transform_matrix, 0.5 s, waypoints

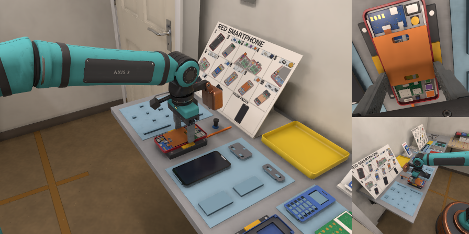R 682 -59 40, 7 -1 -100, 18 98 0, 69. Camera 195 -589 594, 53 63 -57, 76 -65 0
matrix: -0.981 0.182 0.072 0.682 0.181 0.983 -0.014 -0.059 -0.073 -0.001 -0.997 0.040; gripper: 0.069

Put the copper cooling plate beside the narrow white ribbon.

matrix: -0.982 0.173 0.073 0.683 0.173 0.985 -0.014 -0.059 -0.074 -0.001 -0.997 0.040; gripper: 0.067
